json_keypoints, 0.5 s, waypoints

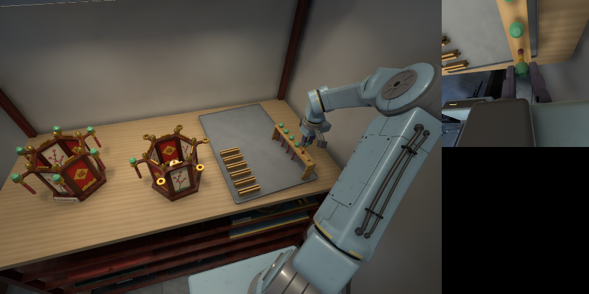R 502 -301 163, 0 -1 -100, 7 -100 1, 21. Base. Camera 18 164 748, 67 -18 -72, -25 -97 0
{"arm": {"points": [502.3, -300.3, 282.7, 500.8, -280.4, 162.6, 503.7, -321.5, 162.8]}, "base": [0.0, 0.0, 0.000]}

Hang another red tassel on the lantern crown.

{"arm": {"points": [500.0, -269.0, 373.7, 499.0, -259.2, 253.7, 500.5, -279.6, 253.8]}, "base": [0.0, -0.1, 0.000]}
